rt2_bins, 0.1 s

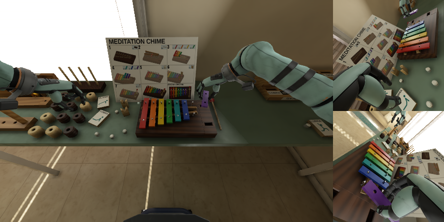R 591 -165 892, 0 0 -100, 25 97 0, 20, tips 13 22 105, 18 54 105, 3 54 105. L 492 301 950, 0 0 -100, -82 58 0, 17, tips 12 -19 105, 12 -60 106, 5 -37 62. Base. Head 0 34. Camera 227 1 1234, 64 0 -77, 0 -100 0

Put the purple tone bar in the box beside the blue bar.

0 125 137 128 129 128 142 239 128 128 128 128 128 128 128 128 128 128 128 128 128 128 128 202 128 128 128 128 128 128 128 128 128 128 128 128 128 128
